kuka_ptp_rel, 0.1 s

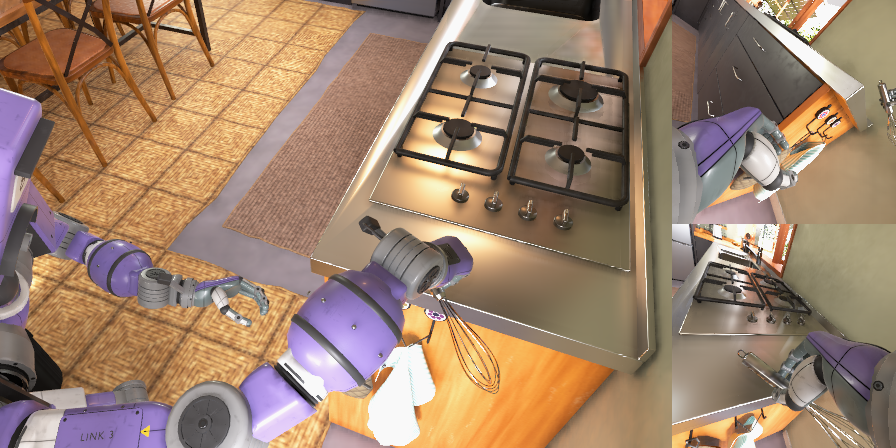R joints 138 30 -83 51 92 -63 19, 751 -168 987, 3 26 -96, 99 13 7, 14, tips 16 30 124, 21 60 125, 4 59 125, -13 59 121. L joints 39 43 -46 126 -32 -35 150, 480 37 742, 44 -87 -22, -88 -47 7, 35, tips 15 -22 124, 21 -72 125, 4 -72 126, -12 -72 122. Torso joints 258. Camera 413 -562 1650, 27 62 -74, 92 -40 0

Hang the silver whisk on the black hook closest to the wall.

R: PTP_REL {A1 0.12, A2 1.11, A3 -0.04, A4 1.32, A5 0.09, A6 -1.27, A7 4.15}
R: GRIP(0.2)
L: GRIP(35.0)
